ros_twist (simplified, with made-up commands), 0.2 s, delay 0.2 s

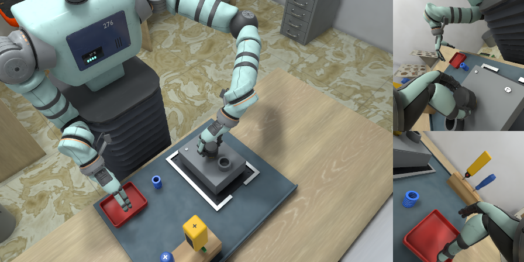R 407 -215 103, 0 0 -100, 100 0 0, 81, tips 13 -10 103, 18 89 104, 3 90 105. L 487 79 136, 0 2 -100, 15 99 2, 37, tips 10 -13 104, 18 -62 105, 3 -62 105. Base. Camera 864 -261 877, -49 37 -79, 66 75 -5

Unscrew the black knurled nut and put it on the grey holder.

right_twist: {linear: {x: 0.000, y: 0.000, z: 0.000}, angular: {x: 0.00, y: 0.00, z: 0.00}}
right_gripper: {position: 0.081}
right_thumb: {thumb_x: 0.000, thumb_y: 0.000, thumb_z: 0.000}
right_index: {index_x: 0.000, index_y: 0.000, index_z: 0.000}
right_middle: {middle_x: 0.000, middle_y: 0.000, middle_z: 0.000}
left_twist: {linear: {x: -0.003, y: 0.000, z: 0.001}, angular: {x: 0.03, y: 0.02, z: 2.00}}
left_gripper: {position: 0.022}
left_thumb: {thumb_x: 0.000, thumb_y: 0.000, thumb_z: 0.000}
left_index: {index_x: 0.000, index_y: 0.000, index_z: 0.000}
left_middle: {middle_x: 0.000, middle_y: 0.000, middle_z: 0.000}
cmd_vel: {linear: {x: 0.000, y: 0.000}, angular: {z: 0.00}}
